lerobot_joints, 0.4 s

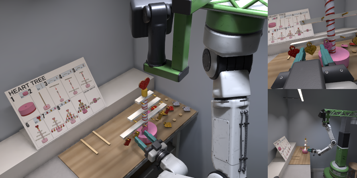R joints 49 -37 -26 84 -22 46 3, 646 -11 107, 96 -23 14, -24 -97 0, 49. Torso joints 603. Base. Camera 169 640 962, 50 -64 -58, -81 -59 -4
{"j1.pos": 49.1, "j2.pos": -36.5, "j3.pos": -25.5, "j4.pos": 84.0, "j5.pos": -22.4, "j6.pos": 46.3, "j7.pos": 2.6, "grip.pos": 52, "t1.pos": 602.7, "forward.pos": 0.0, "left.pos": 0.0, "turn_left.pos": 0.0}

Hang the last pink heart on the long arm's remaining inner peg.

{"j1.pos": 30.7, "j2.pos": -40.4, "j3.pos": -9.7, "j4.pos": 104.8, "j5.pos": -31.4, "j6.pos": 19.7, "j7.pos": 22.1, "grip.pos": 52, "t1.pos": 602.5, "forward.pos": 0.0, "left.pos": 0.0, "turn_left.pos": 0.0}
